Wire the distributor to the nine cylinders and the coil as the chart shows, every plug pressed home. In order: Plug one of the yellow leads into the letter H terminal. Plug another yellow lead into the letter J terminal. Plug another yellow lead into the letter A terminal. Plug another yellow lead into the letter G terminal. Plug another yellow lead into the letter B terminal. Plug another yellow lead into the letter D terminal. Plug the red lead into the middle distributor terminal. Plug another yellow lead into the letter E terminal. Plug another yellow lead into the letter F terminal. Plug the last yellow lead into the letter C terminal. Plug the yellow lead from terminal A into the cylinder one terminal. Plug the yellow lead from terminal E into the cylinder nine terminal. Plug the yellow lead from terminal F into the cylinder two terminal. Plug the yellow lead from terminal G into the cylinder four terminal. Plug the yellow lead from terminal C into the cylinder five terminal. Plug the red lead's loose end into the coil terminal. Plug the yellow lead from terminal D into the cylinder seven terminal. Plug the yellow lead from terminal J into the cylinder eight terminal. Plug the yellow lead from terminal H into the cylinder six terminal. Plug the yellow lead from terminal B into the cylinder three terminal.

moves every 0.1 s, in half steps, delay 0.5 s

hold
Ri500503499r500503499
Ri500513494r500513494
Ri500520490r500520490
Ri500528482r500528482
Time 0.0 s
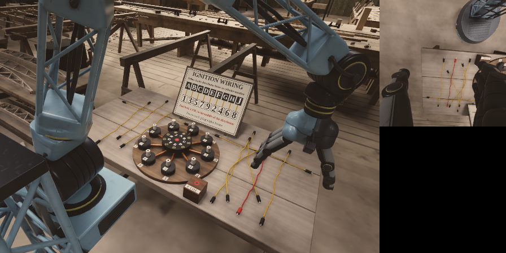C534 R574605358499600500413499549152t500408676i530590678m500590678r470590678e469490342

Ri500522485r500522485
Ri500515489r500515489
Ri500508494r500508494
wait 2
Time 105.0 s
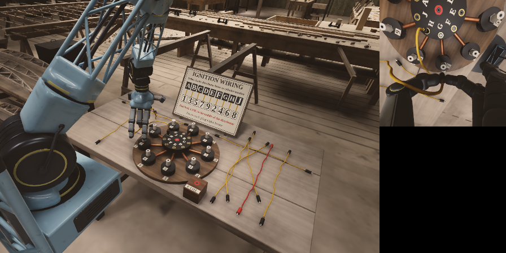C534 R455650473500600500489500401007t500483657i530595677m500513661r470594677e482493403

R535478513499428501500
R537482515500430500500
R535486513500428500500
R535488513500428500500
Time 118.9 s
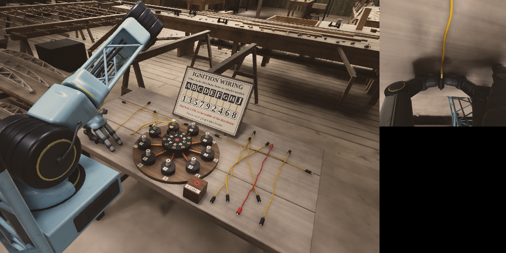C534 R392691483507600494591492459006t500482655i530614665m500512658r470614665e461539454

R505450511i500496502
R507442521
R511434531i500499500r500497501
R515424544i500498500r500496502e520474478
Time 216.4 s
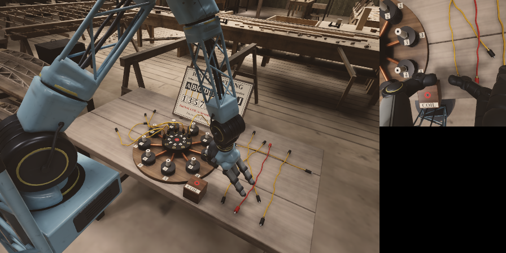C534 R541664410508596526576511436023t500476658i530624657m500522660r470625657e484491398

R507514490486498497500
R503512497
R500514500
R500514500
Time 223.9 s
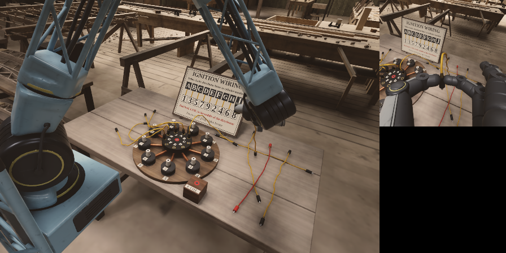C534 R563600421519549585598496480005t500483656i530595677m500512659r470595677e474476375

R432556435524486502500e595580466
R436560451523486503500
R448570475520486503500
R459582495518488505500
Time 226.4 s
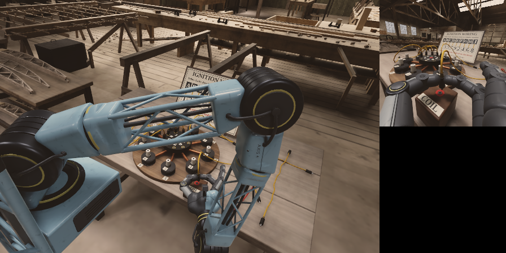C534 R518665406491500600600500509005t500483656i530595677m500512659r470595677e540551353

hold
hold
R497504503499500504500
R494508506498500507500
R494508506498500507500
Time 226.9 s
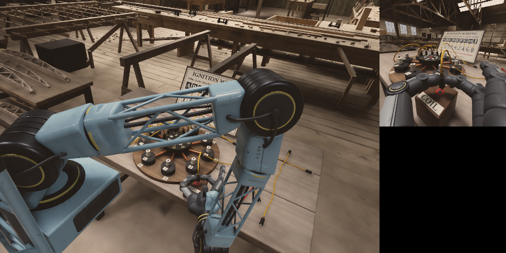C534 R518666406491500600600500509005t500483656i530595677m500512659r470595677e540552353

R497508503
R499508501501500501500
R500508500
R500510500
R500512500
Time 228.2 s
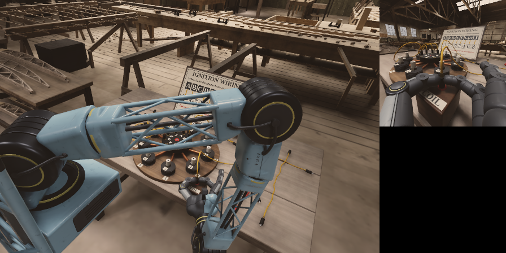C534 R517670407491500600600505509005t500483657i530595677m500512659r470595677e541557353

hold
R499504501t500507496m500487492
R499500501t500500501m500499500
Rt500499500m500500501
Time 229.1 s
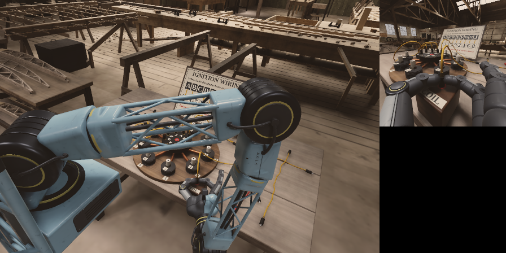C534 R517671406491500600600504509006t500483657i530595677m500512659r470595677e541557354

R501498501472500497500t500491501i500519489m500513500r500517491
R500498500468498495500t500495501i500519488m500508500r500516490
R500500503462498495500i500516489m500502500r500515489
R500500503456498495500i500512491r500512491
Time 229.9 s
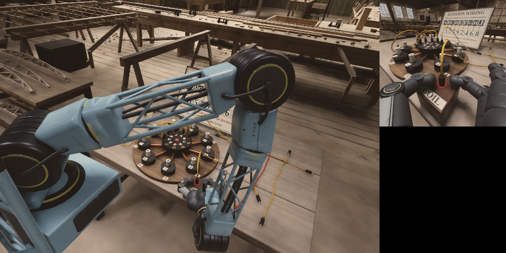C534 R517671407491524597600504509029t500473658i530612667m500526660r470611668e536541363

R500498503448498492500i500505496r500505496
R499498504446498493500i500505496
R499498504449498493500
R500500503451498492500i500501499r500501499
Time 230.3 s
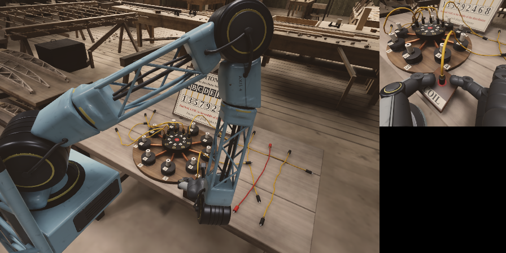C534 R517672407491555583600503509029t500473658i530621661m500525660r470622660e523522378

R500500503452500493500i500501499
R499500504456500495500
R501500504462498495500
R503500503466498494500
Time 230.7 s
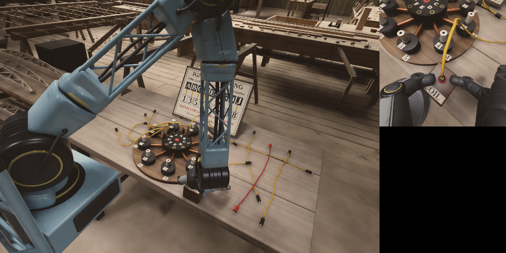C534 R517673406493581558600502509029t500473658i530624658m500525660r470624658e503505394

R500500503470500495500
R499502504475500497500
R500502503479498498500
R501502501483498497500
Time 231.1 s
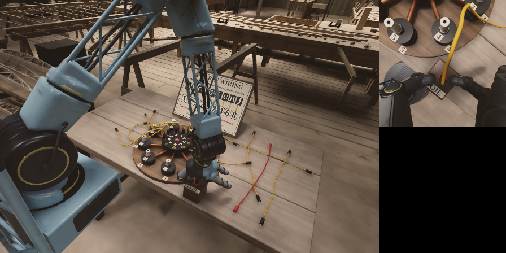C534 R517673406496596529600502508029t500473658i530623658m500525660r470625657e486497405

R500502500490500498500
R500502500496500499500
R500500500
hold
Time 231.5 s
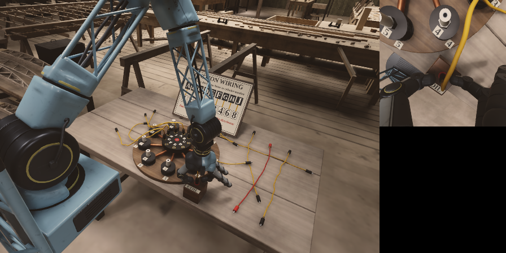C534 R517673406499600508600501508029t500473658i530623658m500525660r470625657e475497416

hold
hold
R500500497t500503500m500497500
Rt500505500m500496500
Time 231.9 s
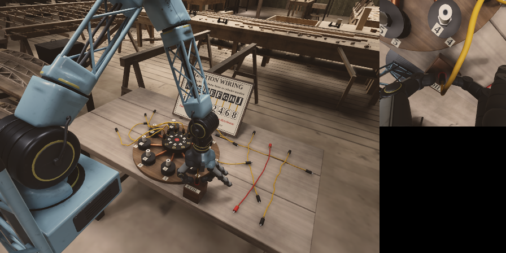C534 R517673406500600500600500509029t500473658i530623658m500525660r470625657e469500423

R500498497m500496500
Rt500504500m500496500
Rt500503500m500496500
Rt500503500m500496500
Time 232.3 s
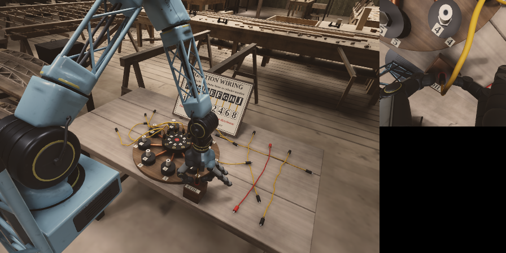C534 R517673406500600500600500509029t500473658i530623658m500525660r470625657e469500423

Rt500503500m500496501
Rt500504500m500496501
Rt500504500m500495500
Rt500501500m500499500
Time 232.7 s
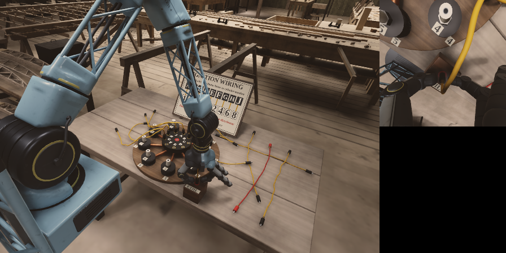C534 R517673405500600500600500509020t500477658i530623658m500521660r470625657e469499422

Rt500505496i500499500m500490494r500498502
Rt500511493i500496503m500481488r500494505
Rt500516489i500493506m500473481r500493506
R500500500i500493505m500475483r500492506
Rt500516491i500494504m500474483r500492506
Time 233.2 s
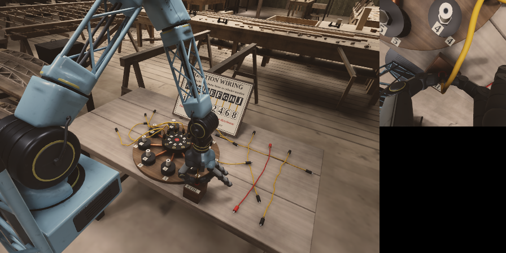C534 R517673405500600500600500509011t500481659i530623658m500515661r470625657e469499423

Ri500495504r500492506
R500496500i500492505r500492505
R500492500i500492505r500492505
R500488500i500495503r500492505
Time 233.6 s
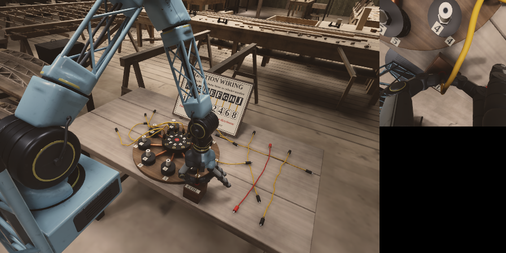C534 R517674405500600500600500509008t500483657i530615665m500514659r470619662e469500423

R499484499i500496502r500492505
R499480499i500496502r500492504
R497474500
R499468501i500496502
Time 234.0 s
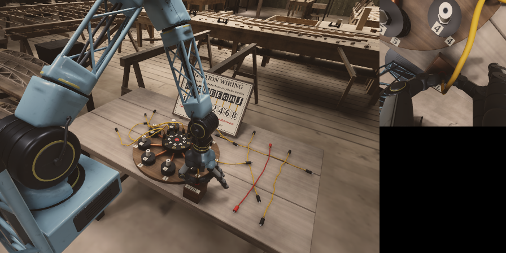C534 R517673405500600500600500509008t500483657i530610669m500514660r470611668e469500422

R500464503r500496502e463484502
R499456504499506501500
R496450510499512501500i500497501
R494448520500524500500
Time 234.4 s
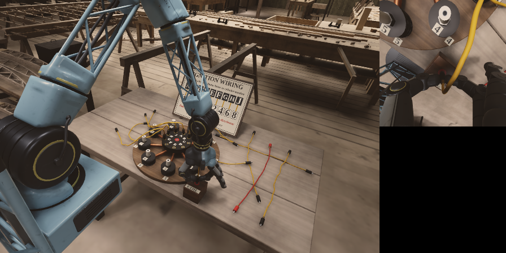C534 R517670405500600500600500509007t500483657i530602673m500514660r470600674e467498422

R492448527500536500500
R489450538500548500500i500498501m500473482
R486452546500556500500e420502527
R485456551499562501500e419510534
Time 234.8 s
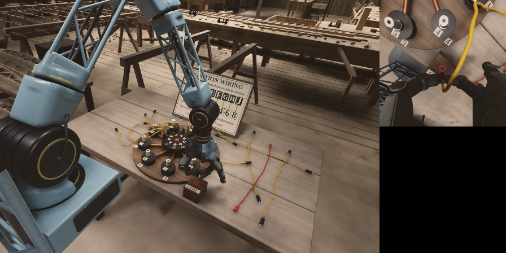C534 R517663406500600500600500507007t500483657i530599675m500514660r470596676e460494422

R483460558499566501500e423516535
R483466561500566500500e426520535
R483472561500566500500e429526535
R483476561501568501500e434532536
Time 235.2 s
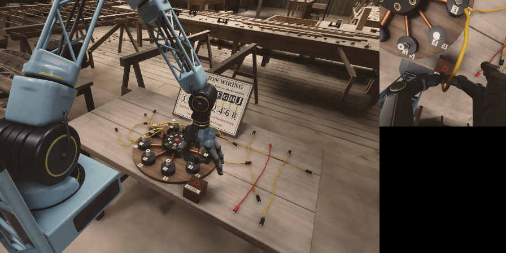C534 R515650412500600500597500477007t500483657i530596676m500514660r470595677e446490423

R485480562501568501500
R483486561500566500500
R482490562500566500500
R482496559501568501500
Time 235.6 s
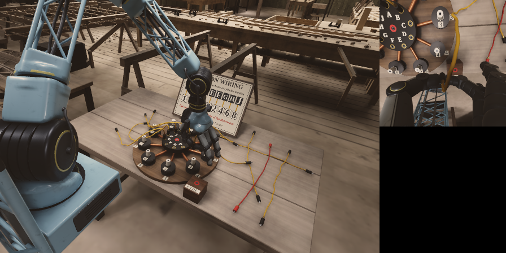C534 R512642424500600500575499434007t500483657i530595676m500514660r470595677e429492430

R483504558501568501500e455550537
R485512553500566500500e460554539
R485520551500562500500e465554536
R488530542500556500500e478550532
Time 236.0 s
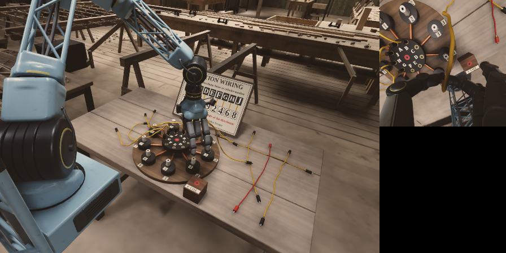C534 R508638437500600499534499406007t500483657i530595676m500514660r470595677e415499437

R492538535501550501500e485548531
R492546527503540500500e492546527
R495552518501530499500
R496552510500518500500
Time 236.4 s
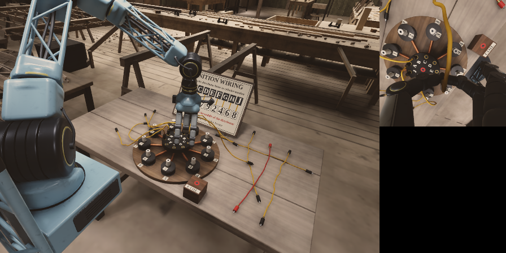C534 R505639450500600499484499401007t500483657i530595676m500514660r470595677e405510445

R497552506500510500500
R500546503
R500538500e510522513
R501528499e507518510
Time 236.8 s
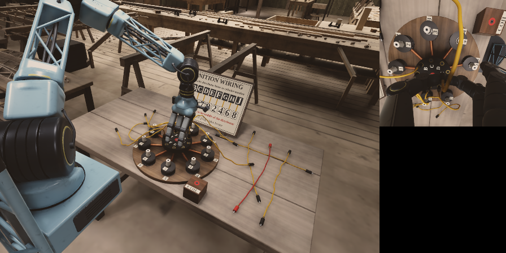C534 R503648457500600500451500413007t500483657i530595676m500514660r470595677e401521452

R500520497e504512507
R500512500e503506503
R500508500e503504503
Re501504501
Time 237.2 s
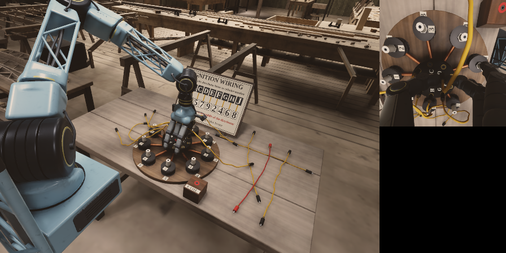C534 R502658458500600499445499416007t500483657i530595677m500514660r470595677e403528456

R500502500
R500502500
hold
hold
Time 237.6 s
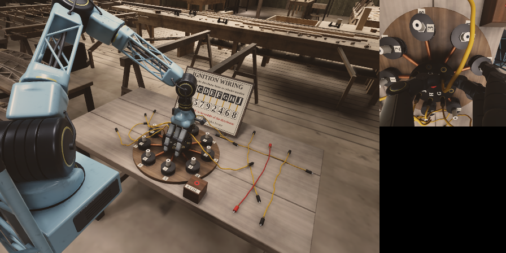C534 R502662458500600500446500416007t500483657i530595677m500514660r470595677e404531457

hold
R499504496499500501500
R497510494496500501500
R499516496496500501500
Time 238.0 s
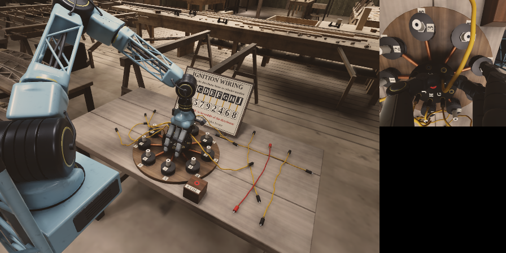C534 R502663458500600500446500416007t500483657i530595677m500514660r470595677e404531458

R499516499
R501512499
R501508499
R500508500
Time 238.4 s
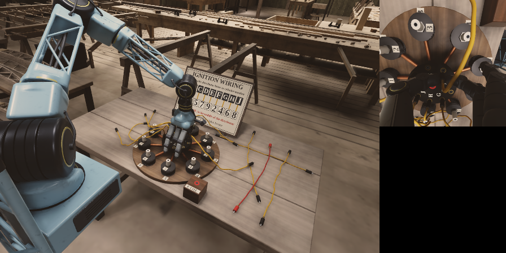C534 R502664457500600499446499416007t500483657i530595676m500514660r470595677e404532458

R500510500
R500514500
R500516500
R500518500e500520508
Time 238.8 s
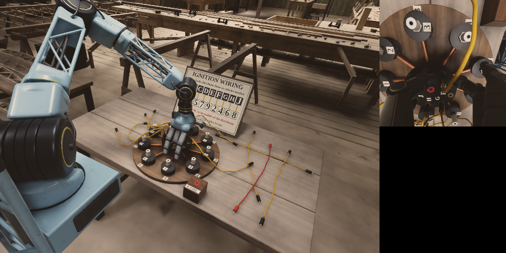C534 R502667457499600497446497416007t500483657i530595677m500514660r470595677e405534459

R500518500e498518507
R500516500e501510504
Rt500514492m500473481
hold
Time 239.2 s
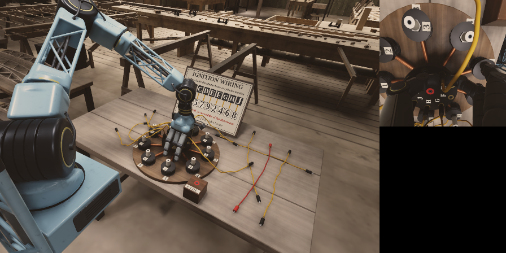C534 R502669457499600497446497416008t500483657i530595677m500514660r470595677e406535459

hold
R500504500
R500498500
R500498500
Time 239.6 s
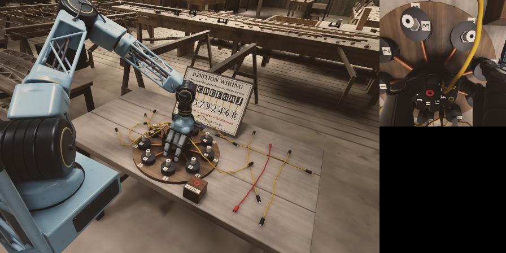C534 R502670457499600497446498416008t500483657i530595677m500514659r470595677e406536460

hold
hold
Rt500508496m500485492
Rt500499500m500499500
Rm500500501
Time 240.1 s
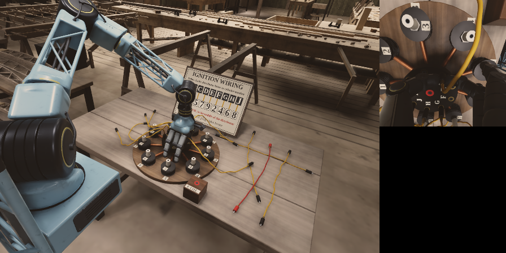C534 R502670457499600497446497416008t500483657i530595677m500513659r470595677e405536460

Rt500499500m500501500
hold
Rt500499499m500500499
Rt500495500i500502499m500504499r500502499
Rt500493501i500516491m500507500r500516491
Ri500519489m500508500r500517491
Rt500498501i500519488m500504501r500516490
Ri500515489r500515489
Ri500512491r500512490
R497496500r500511492
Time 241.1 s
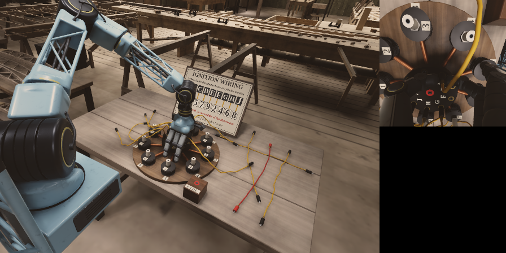C534 R502670457499600497446497416015t500478657i530596676m500517659r470595676e405536460

R493490504i500504496
R487482507
R483474511i500501499r500501499
R481464512i500505496
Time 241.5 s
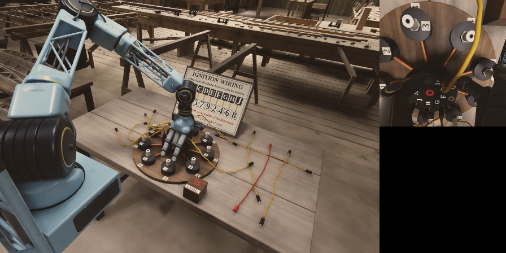C534 R502670457499600497446497416025t500475658i530618662m500523660r470616664e406536460

R481452512i500505496e468476484
R486448508e471476484
R493452504
R500454500
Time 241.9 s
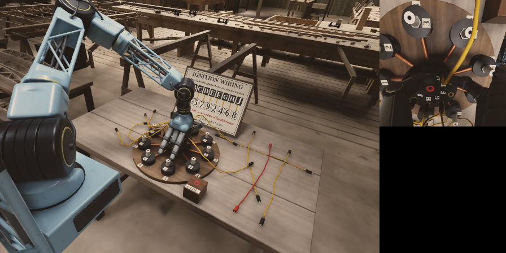C534 R500667458499600497446497416024t500475658i530620661m500523660r470624657e404534459

R504446499
R509442497499496501500
R516440496499492501500e502474484
R528448492499488501500
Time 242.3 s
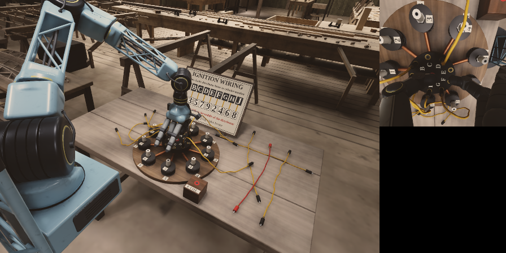C534 R496657460499600497446498416024t500475658i530624658m500522660r470625657e397529456

R543458490500482500500
R563474484500474500500
R578492480497468500500
R591510479497464500500e583508514
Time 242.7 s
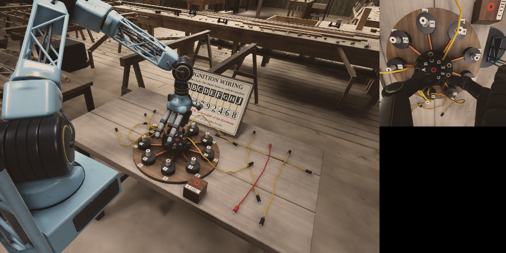C534 R498645460499600497447497415024t500475658i530623658m500522660r470625657e396522451

R595524478500462500500e593516516
R597534476500462500500e599520513
R597542476500464500500e600524512
R597548476499464499500e600530509
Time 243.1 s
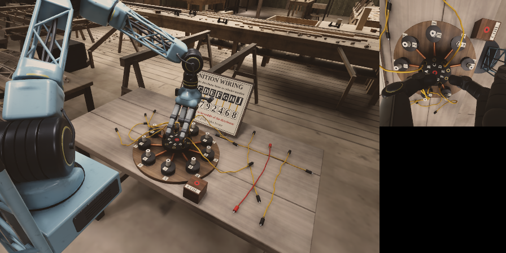C534 R508638457499600497461496408024t500475658i530623658m500522660r470625657e403517450

R597550476499464499500e597534506
R594554476500464497500e595538503
R592556478501464499500e592538498
R587556480500466497500e586540495
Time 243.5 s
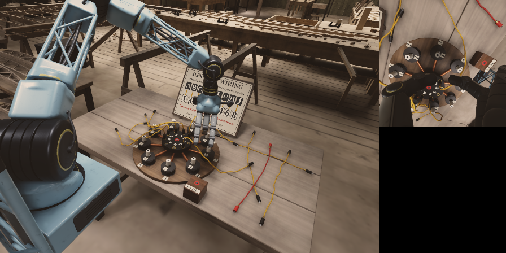C534 R528643452499600495489495401024t500475658i530623658m500522660r470625657e423520453

R580552482500468497500e579538493
R568548484500470497500e569534491
R561544486500472497500e560530490
R548540490501474499500e550528491
